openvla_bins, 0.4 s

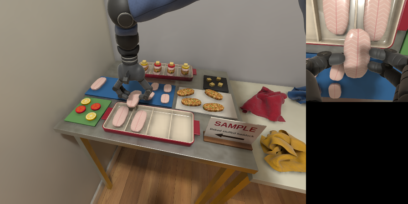R -88 -21 651, -1 74 67, -98 -14 14, 45, tips 0 -35 159, 15 32 160, -15 33 160. Base. Head -2 41. Camera 475, 0 -75 -66

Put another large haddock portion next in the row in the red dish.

180 166 84 128 128 128 50 128 128 128 128 128 128 128 128 128 128 128 128 128 128
